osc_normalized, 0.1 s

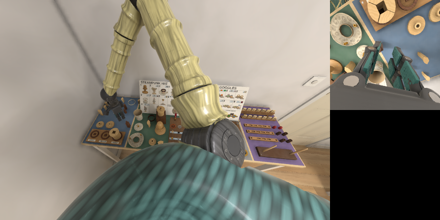R 647 -206 170, 5 2 -100, 98 -18 4, 29. Base. Camera 97 -59 848, 38 -47 -79, -78 -63 0

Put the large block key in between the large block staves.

[-0.022, -0.010, 0.013, -0.018, 0.021, -0.012, 0.48, 0.000, 0.000, 0.000]
